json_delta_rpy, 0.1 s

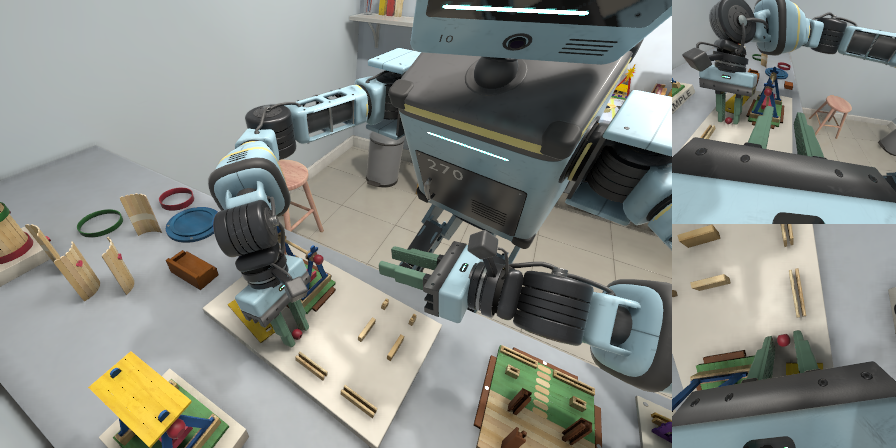R 604 -38 832, -6 35 -94, 99 16 0, 27. L 466 48 964, 14 -96 -24, -99 -14 -1, 30. Base. Camera 784 217 1326, -57 -52 -64, -69 72 2

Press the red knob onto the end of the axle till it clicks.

{"right": {"position": {"x": -0.5, "y": 0.0, "z": 0.0}, "grip": 0.07}}
